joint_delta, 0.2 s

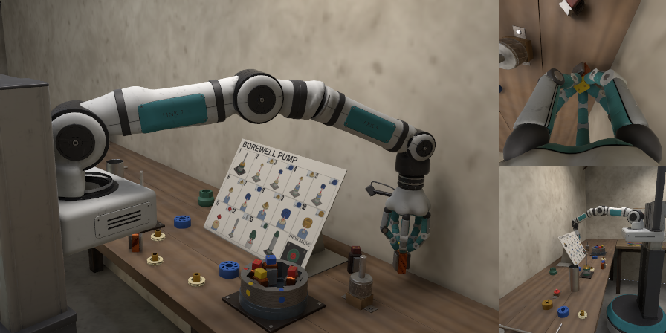R joints 30 73 40 0 67 18, 697 -374 109, 0 0 -100, 67 -74 0, 15, tips 0 -17 146, 16 -5 146, 8 13 145, -8 13 145, -17 -5 146. Torso joints 724. Base. Camera -412 -896 638, 70 66 -28, 69 -72 2

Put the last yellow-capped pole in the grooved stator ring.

R504414631503422479486t500509495i488502494m497491495r503492496l511503494
